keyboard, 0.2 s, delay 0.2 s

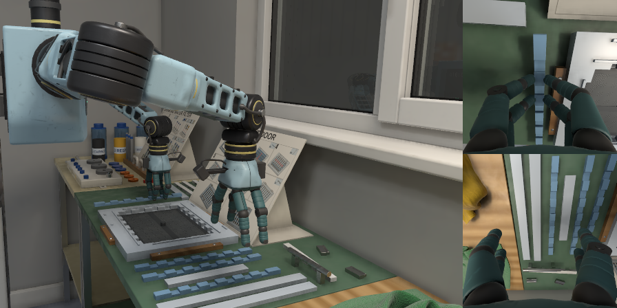R 20 286 802, 0 100 0, -45 0 89, 112, tips 19 -66 131, 19 66 131, -19 66 131, -19 -66 131. L -224 385 1362, 0 100 0, 48 0 -88, 11, tips 19 13 130, 19 -14 131, -19 -14 130, -19 13 130. Base. Camera 421, 0 18 98, 100 -3 0

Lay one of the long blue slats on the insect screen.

L> d13 r2 s23 q15 j2 x11
